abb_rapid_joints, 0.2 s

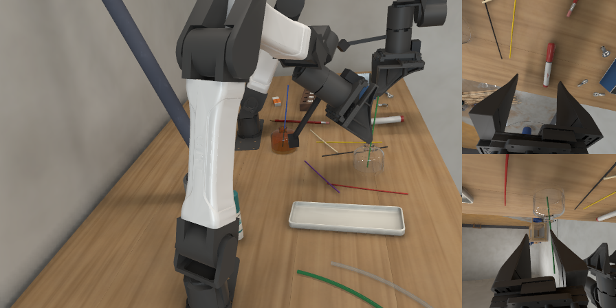R joints 65 19 97 30 130 33, 331 60 893, 75 11 -65, -26 95 -15, 41. L joints 0 26 75 80 87 -3, 396 296 913, -2 -5 -100, 4 100 -5, 75. Camera 213 -719 1276, -18 87 -46, 98 14 -13
T_ROB_R: MoveAbsJ [64.5,19.1,97.5,30.5,129.5,33.1], vmax, fine, tool0;
T_ROB_R: g_MoveTo 41.0;
T_ROB_L: MoveAbsJ [-0.3,25.6,75.2,80.5,87.3,-2.6], vmax, fine, tool0;
T_ROB_L: g_MoveTo 75.0;

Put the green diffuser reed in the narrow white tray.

T_ROB_R: MoveAbsJ [65.2,19.6,97.2,29.4,130.1,32.8], vmax, fine, tool0;
